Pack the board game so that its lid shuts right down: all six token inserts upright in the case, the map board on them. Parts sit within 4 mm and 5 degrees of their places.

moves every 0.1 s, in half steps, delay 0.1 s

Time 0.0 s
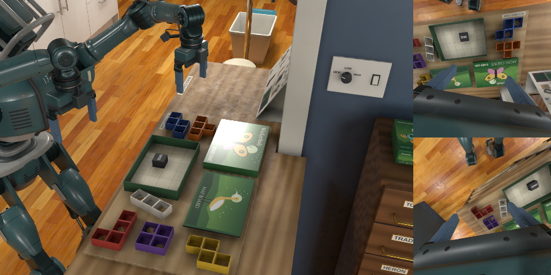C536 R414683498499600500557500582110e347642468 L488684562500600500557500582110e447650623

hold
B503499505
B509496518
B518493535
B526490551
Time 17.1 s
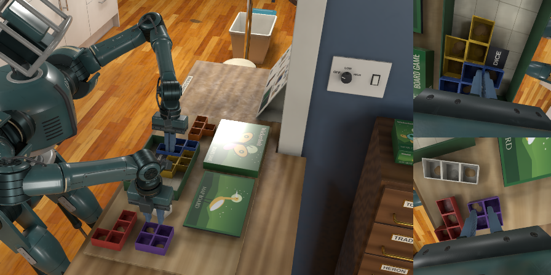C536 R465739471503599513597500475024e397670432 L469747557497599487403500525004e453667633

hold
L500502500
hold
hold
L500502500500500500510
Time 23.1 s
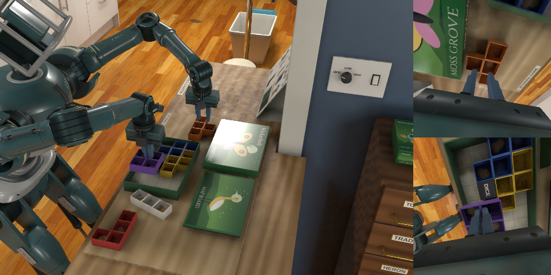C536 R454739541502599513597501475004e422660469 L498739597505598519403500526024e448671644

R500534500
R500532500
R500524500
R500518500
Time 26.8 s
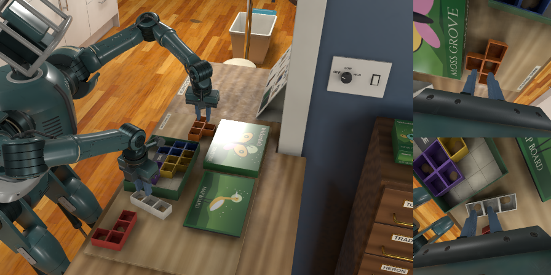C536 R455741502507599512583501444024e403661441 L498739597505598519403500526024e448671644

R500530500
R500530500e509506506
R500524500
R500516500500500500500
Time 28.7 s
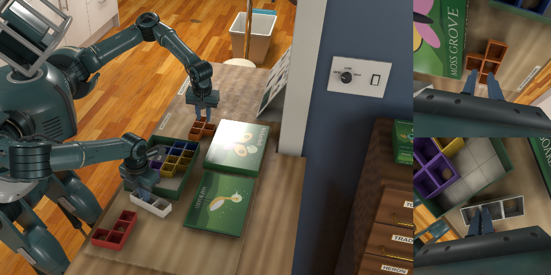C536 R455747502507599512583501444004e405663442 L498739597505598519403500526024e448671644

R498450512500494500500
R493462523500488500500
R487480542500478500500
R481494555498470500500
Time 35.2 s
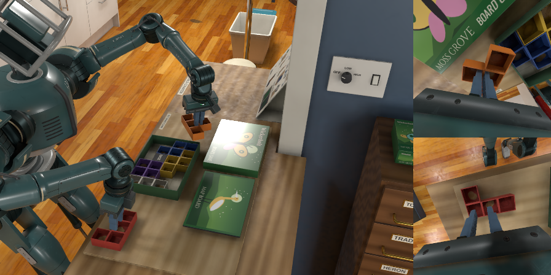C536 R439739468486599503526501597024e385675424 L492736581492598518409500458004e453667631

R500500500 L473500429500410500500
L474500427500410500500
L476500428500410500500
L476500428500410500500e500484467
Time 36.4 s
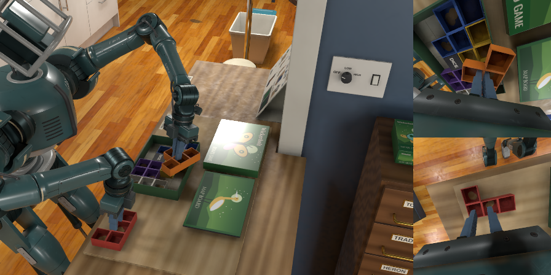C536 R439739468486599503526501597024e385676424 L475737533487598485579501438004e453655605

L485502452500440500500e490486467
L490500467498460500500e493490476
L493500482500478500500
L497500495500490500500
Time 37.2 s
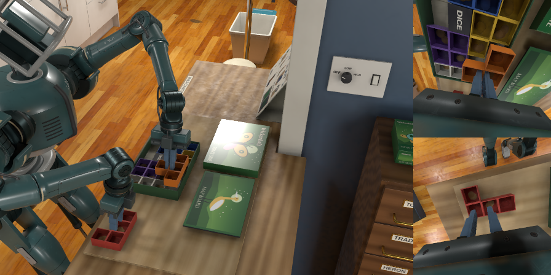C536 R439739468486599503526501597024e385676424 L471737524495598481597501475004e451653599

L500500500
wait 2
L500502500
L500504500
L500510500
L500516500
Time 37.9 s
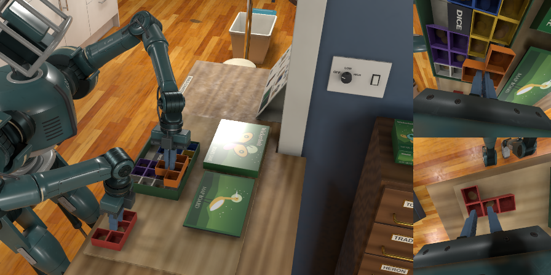C536 R439739468486599503526501597024e385676424 L471737524495598481597500475004e451653599

L500526500
L500532500
L500534500
L500532500
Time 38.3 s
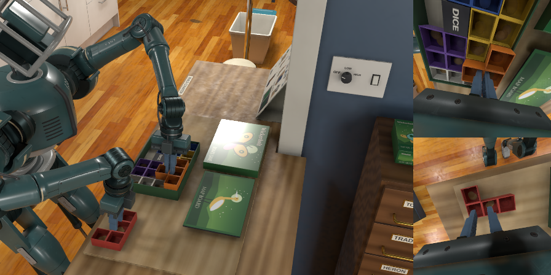C536 R439739468486599503526501597024e385676424 L471742524495598481597501475004e452655598

L500524500
L500516500
L500508500
hold
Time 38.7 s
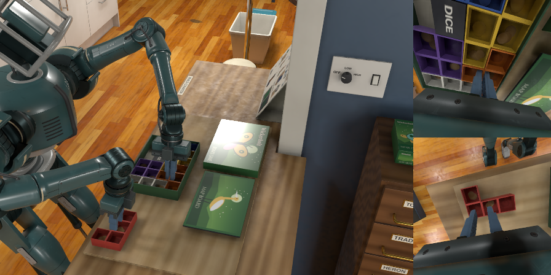C536 R439739468486599503526501597024e385676424 L471748524495598481597501475004e453657596

hold
L500502500500502500510
L500502500500502500507
L500500500
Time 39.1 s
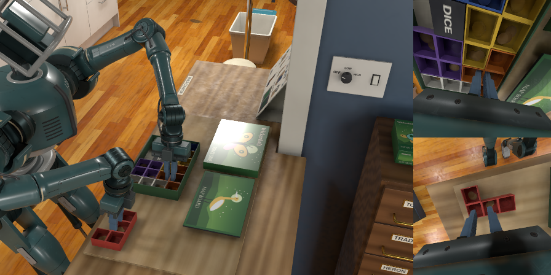C536 R439739468486599503526501597024e385676424 L471748524495598482597500474012e454657596

hold
R500502498 L500494500
R502508498 L500484500
R503518496 L500470500
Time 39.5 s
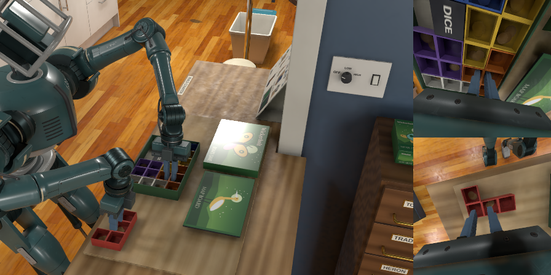C536 R439739468486599503526501597024e385676424 L471748524495598482597500474011e453657597

R502526498500498502500 L500460500
R502532500 L507458506
R502532500500500500500 L519464516502500500500
R500528500 L540474535506500499519
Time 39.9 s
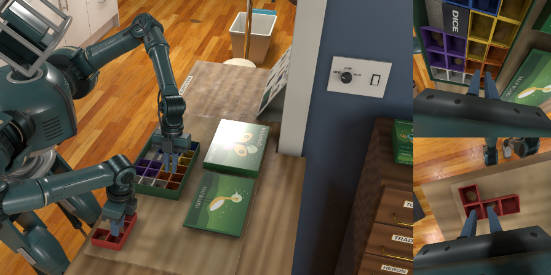C536 R440745468485599503525501597024e386678424 L472739524495598482597500474011e452654599

R498520500 L562490555511500498500
R500512500500500500476 L583500572513500496534e522534535
R502506500 L596506583515500495500e527546538
L595508585515500495536e523546529
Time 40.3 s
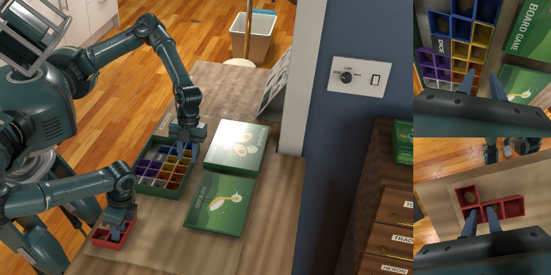C536 R440749467486599503525501597018e387679424 L487737536496599489597501474039e454657604

L588508579515500497500e520546522
L569508561513500496538e516538511
L547508540e507520504
L522506521505500497500e502506498
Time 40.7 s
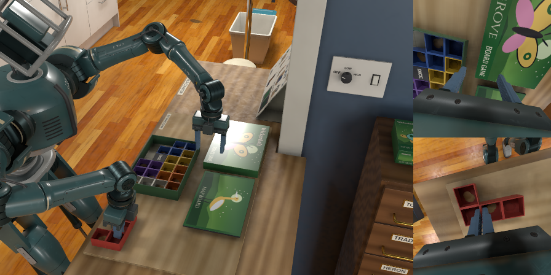C536 R440749468486599503525501597004e387679424 L504739551499600499597501474075e458666609

hold
L502500500
hold
hold
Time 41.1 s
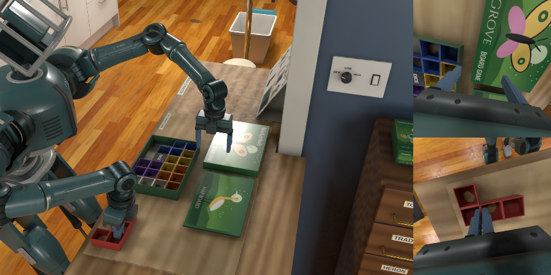C536 R440749467486599503525501597004e387679424 L506739553500600500597500474090e458667609

R500488500
R500474500
R500458500
R500448502500502500500
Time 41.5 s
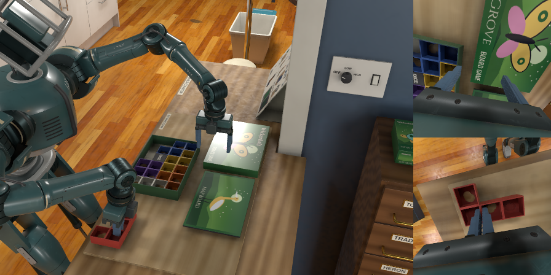C536 R440746467486599503525501597004e386679424 L506739553500600500597500474090e458667609

R500450508500508500500
R502460519500516500500e506478509
R507478538502534500500e516478513
R509492557502552500500
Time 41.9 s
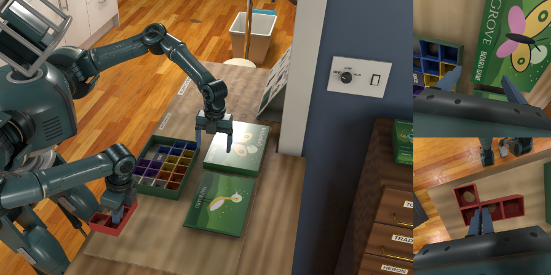C536 R440736470486599504534501594004e386675425 L506739553500600500597500474090e458667609

R511498576500568500500
R513500586500578500500
R516500593502584500500e540474533
R515500597502588498500e541468539
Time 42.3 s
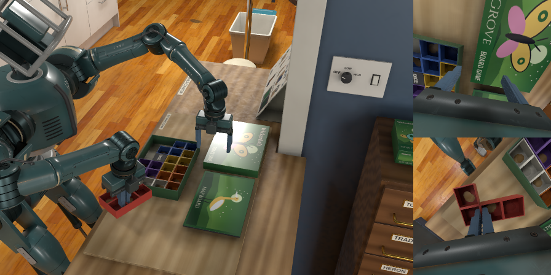C536 R443736487490599510576501565004e393671429 L506739553500600500597500474090e458667609

R515498599500590498500e544464546
R515498599502590500500e546464554
R515498599502592500500e546460564
R516500595502590500500e544456574 L500500500
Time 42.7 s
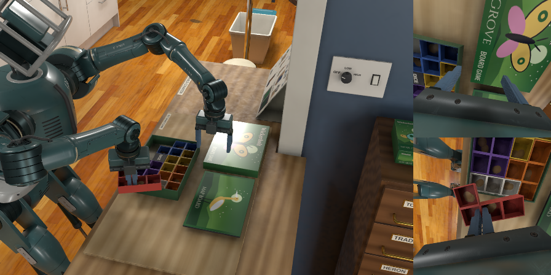C536 R446736508498599514600501505004e402664439 L506739553500600500597500474090e458667609

R516500595502590498500
R515500597500590500500
R517500599500590500500
R517502597502590500500
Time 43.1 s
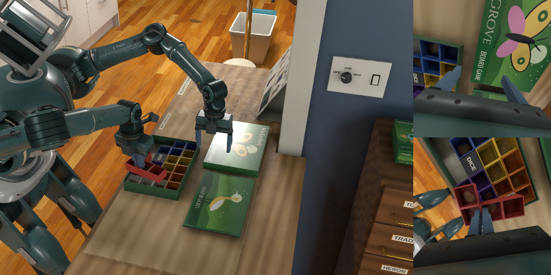C536 R449736529507599511582500443004e412654457 L506739553500600500597500474090e458667609

R516502595502590498500e518462622
R516502595500590500500e510468631
R516500595500590500500
R514502591502584500500
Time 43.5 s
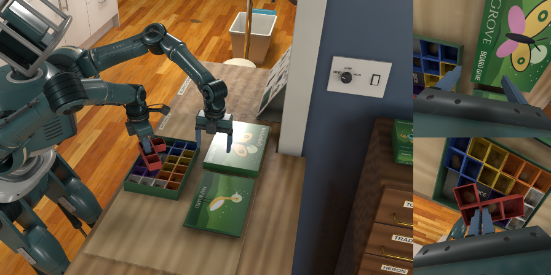C536 R453737549513599504530500405004e417647484 L506739553500600500597500474090e458667609

R513500578502572498500
R510500563500558498500e507520567
R506500542500540500500e513526535
R503502523502522500500e511518515
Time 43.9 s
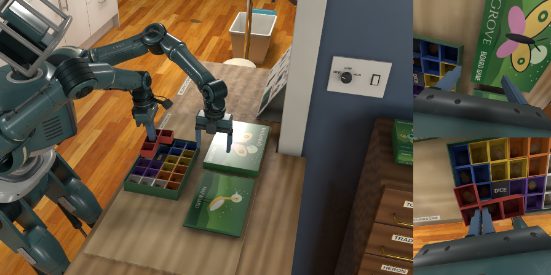C536 R455737565513599497481500402004e418648505 L506739553500600500597500474090e458667609

Re505508505
R500500502500502500500
hold
hold
hold
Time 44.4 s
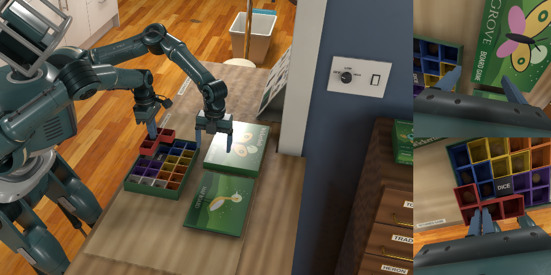C536 R455737567513599497475500403004e419650507 L506739553500600500597500474090e458667609

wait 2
R500500500
R500502502e509510496
R500510502e516518493
R502518500500500502500e515520497
R500526500e512520500
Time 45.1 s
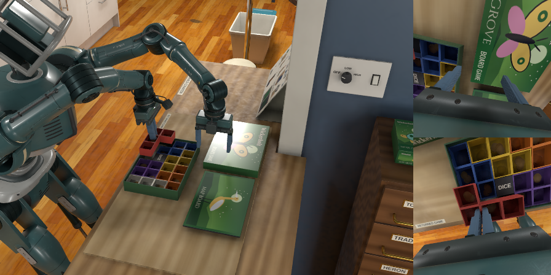C536 R455739567512599497475500403004e422653506 L506739553500600500597500474090e458667609

R500532500500500500500e515524499
R500534500e517530495
R500532500e515526497
R500524500e511520498
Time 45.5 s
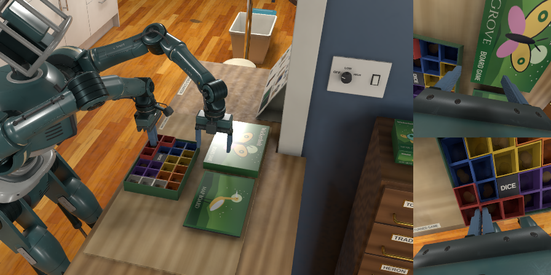C536 R455745567512599497475500403004e424657505 L506739553500600500597500474090e458667609

R500516500e509516498
R500508500e507510497
hold
hold
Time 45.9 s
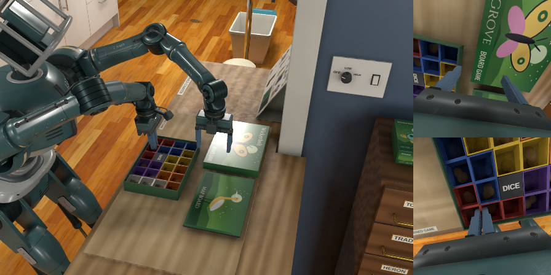C536 R455748567512599497475500403004e426661505 L506739553500600500597500474090e458667609

hold
R500500500500500500510
R500500500500500500507
hold
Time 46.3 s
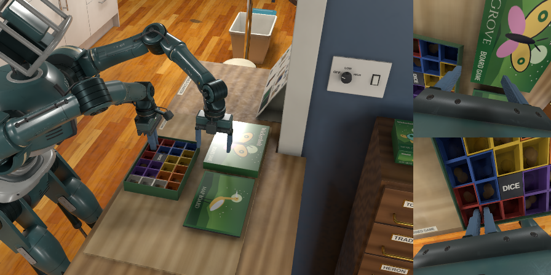C536 R455748567512599497475500403014e426661505 L506739553500600500597500474090e458667609

hold
hold
R500490500
R500480500
R500466500
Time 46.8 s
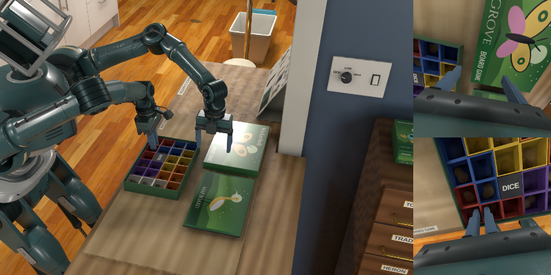C536 R455747567512599497475500403011e426661505 L506739553500600500597500474090e458667609

R500458498
R504460493
R505468485500500500508
R515480466
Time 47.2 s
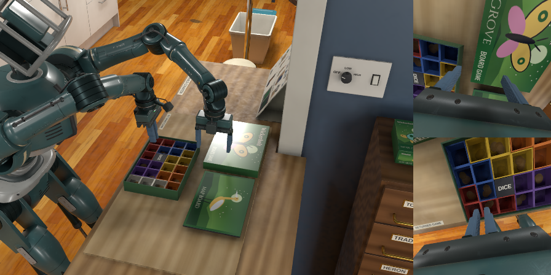C536 R456739566512599497475500403011e424657503 L506739553500600500597500474090e458667609

R523492447500500500515
R529500426
R534502411500500500511
R541500396
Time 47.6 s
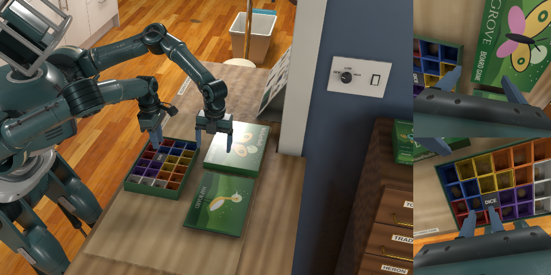C536 R461737554513599497475500403033e424656493 L506739553500600500597500474090e458667609

R547500387500500500511 L500500498
R551500380 L506500489
R551500378498500502512 L511500476
R552500374498498500500 L519500459
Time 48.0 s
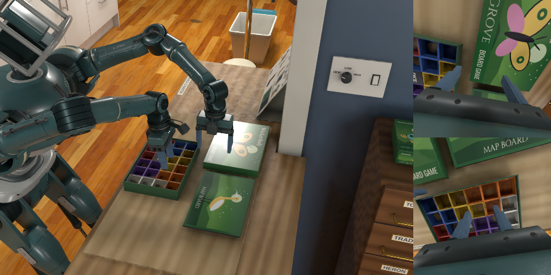C536 R471737529512599497475500403053e422657475 L507739551500600500597500474090e459667608

R550502373500492500511 L525498448
R550502373500474502500 L526498442
R551502378499454504511 L526500444500498500500
R551502380499434506500 L521500457
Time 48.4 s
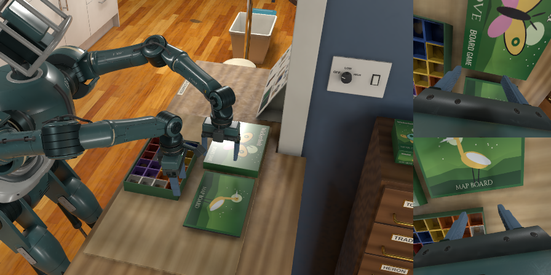C536 R482738503512599499487500401072e419662459 L511739540500600500597500474090e460672596

R548504383497418505512 L514500472
R543504398497410505500 L506500489
R538504414494406507503
R530504431493402507500
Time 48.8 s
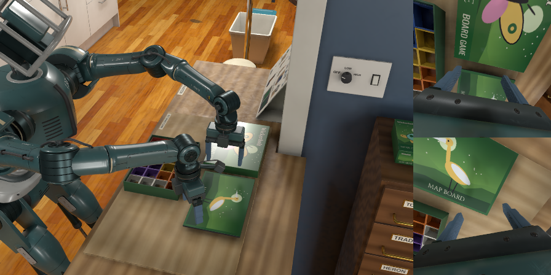C536 R492738479506600504545501411090e418673451 L514739535500600500597500475090e459676587

R522504449493404505500e517520518
R513502468493414505500
R507502483493428503500
R503502495496450501500
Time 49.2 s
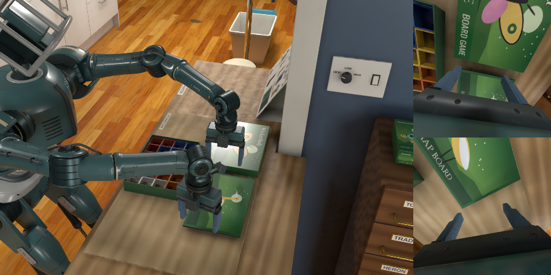C536 R496739469500600502590501457090e421678454 L514739535500600500597500475090e459676587

R500500498498470500500
R500500500498488500500
hold
hold
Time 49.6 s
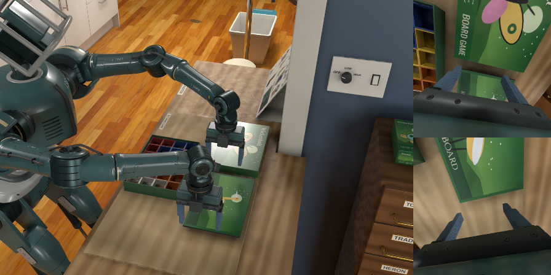C536 R496740469500600500597500475090e422679454 L514739535500600500597500475090e459676587

R500498500500500500500
hold
R500500500
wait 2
R502504500502500502500 L500504498
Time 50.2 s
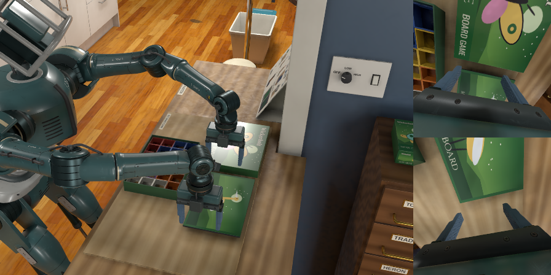C536 R496739469500600500597500475090e422679455 L514739535500600500597500475090e459676587

R504508503 L500508498
R504518503502500502500 L500518498
R502524500 L498524498
R502528500 L498528498
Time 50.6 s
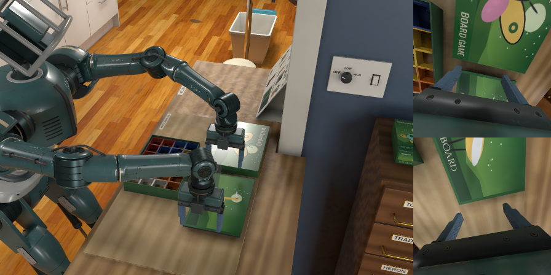C536 R496742469498600501597502475090e423680456 L514742535500600500597500475090e459677586

R502530500 L500530500
R500528500 L500528500
R500524500 L500522500
R500514502 L500514500
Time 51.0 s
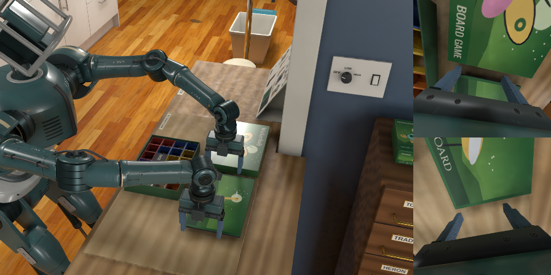C536 R497748469498600501597502475090e424683456 L514748535500600500597500475090e460680586

R501508504 L500508498
R502504509 L499504494
R504502511 L496502489
R504500513 L496500487
